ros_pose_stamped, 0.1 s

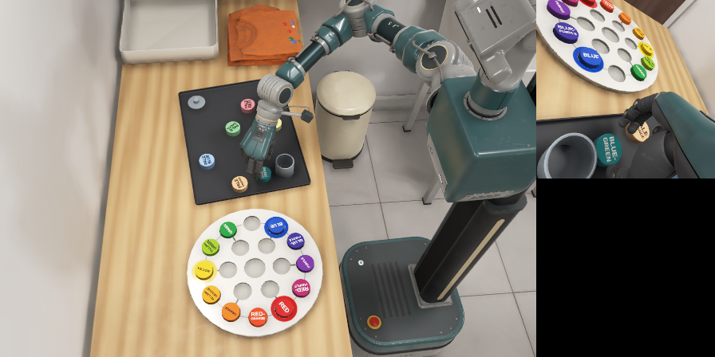R 471 -193 56, 0 0 -100, 56 83 0, 49, tips 15 15 124, 24 79 125, 6 79 125, -10 40 66, -21 39 60. Base. Camera 532 599 1232, -5 -54 -84, -99 11 -1
pose: {position: {x: 0.4709, y: -0.1927, z: 0.0561}, orientation: {x: 0.290, y: 0.957, z: 0.001, w: 0.001}}
gripper: {position: 0.0490}
thumb: {thumb_x: 0.0149, thumb_y: 0.0146, thumb_z: 0.1241}
index: {index_x: 0.0238, index_y: 0.0787, index_z: 0.1255}
middle: {middle_x: 0.0064, middle_y: 0.0786, middle_z: 0.1255}
ring: {ring_x: -0.0102, ring_y: 0.0399, ring_z: 0.0660}
little: {little_x: -0.0210, little_y: 0.0393, little_z: 0.0596}
base: {forward: 0.0000, left: 0.0000, turn_left: 0.000}

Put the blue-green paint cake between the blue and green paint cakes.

pose: {position: {x: 0.4703, y: -0.1923, z: 0.0520}, orientation: {x: 0.291, y: 0.957, z: 0.001, w: 0.001}}
gripper: {position: 0.0494}
thumb: {thumb_x: 0.0151, thumb_y: 0.0147, thumb_z: 0.1241}
index: {index_x: 0.0238, index_y: 0.0789, index_z: 0.1255}
middle: {middle_x: 0.0063, middle_y: 0.0785, middle_z: 0.1254}
ring: {ring_x: -0.0102, ring_y: 0.0399, ring_z: 0.0661}
little: {little_x: -0.0207, little_y: 0.0393, little_z: 0.0595}
